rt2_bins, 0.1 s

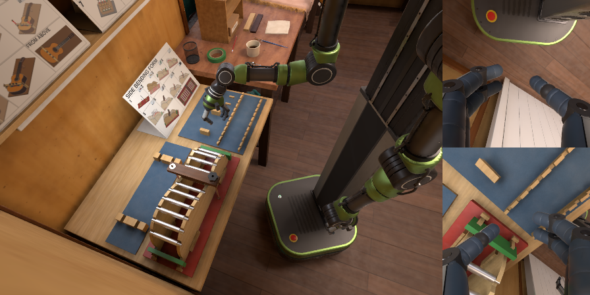R 462 -278 966, -1 -1 -100, -95 -30 1, 42, tips 0 -30 145, 12 29 147, -12 29 146. L 34 220 661, 0 0 -100, -100 0 0, 34, tips 0 26 146, 12 -25 147, -12 -25 147. Base. Camera 483 480 1846, -1 -56 -83, -98 17 -10

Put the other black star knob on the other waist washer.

0 125 111 122 128 128 123 171 128 128 128 128 128 128 128 128 128 128 128 128 128 128 128 186 128 128 128 128 128 128 128 128 128 128 128 128
